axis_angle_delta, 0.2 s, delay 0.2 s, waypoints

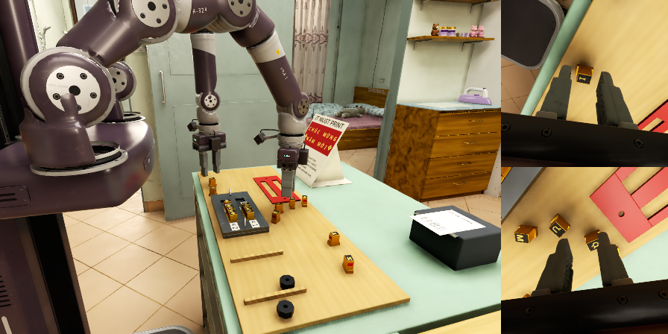R 485 -6 69, -2 -1 -100, 53 85 -2, 32. L 305 216 65, -1 0 -100, 94 35 -1, 32. Base. Camera 204 -662 375, 25 91 -32, 97 -26 0

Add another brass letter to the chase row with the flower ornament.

right position: 2.5 -0.2 -0.7; rotation: 0.03 -0.04 1.00 12.0
left position: 0.0 0.0 0.0; rotation: -0.47 0.88 0.09 0.1
base: 0.0 0.0 -0.1
